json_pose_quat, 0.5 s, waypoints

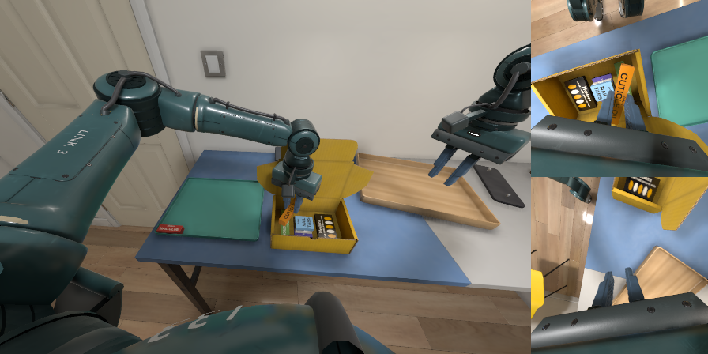R 516 -269 248, 0 0 -100, 73 68 0, 22. L 443 46 121, -1 0 -100, 29 96 -1, 19. Base. Head 17 40. Camera 111 24 500, 73 22 -64, 28 -96 0
{"right": {"position": [0.516, -0.269, 0.248], "rotation": [0.003, 0.399, 0.917, 0.000], "gripper": 0.022}, "left": {"position": [0.443, 0.046, 0.121], "rotation": [0.005, -0.146, -0.989, 0.002], "gripper": 0.019}, "base": [0.000, 0.000, 0.000], "head": [0.289, 0.699]}

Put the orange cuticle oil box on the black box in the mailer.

{"right": {"position": [0.515, -0.269, 0.248]}, "left": {"position": [0.479, -0.056, 0.097], "rotation": [-0.001, 0.089, -0.996, 0.006], "gripper": 0.016}, "head": [0.290, 0.698]}
